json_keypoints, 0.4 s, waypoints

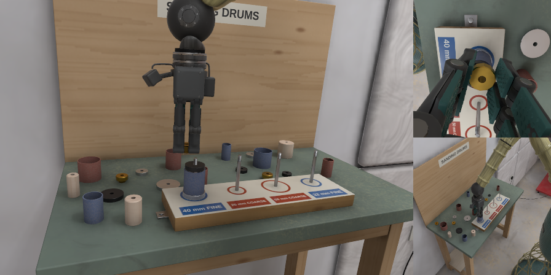R 644 -129 1008, 0 0 -100, 77 -63 0, 25. Camera 198 245 1180, 69 -67 -27, -68 -73 5
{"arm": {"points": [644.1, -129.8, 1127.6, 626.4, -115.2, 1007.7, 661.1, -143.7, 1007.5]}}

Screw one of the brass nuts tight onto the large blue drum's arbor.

{"arm": {"points": [634.2, -141.6, 1121.6, 620.0, -129.9, 1001.7, 647.5, -152.5, 1001.6]}}
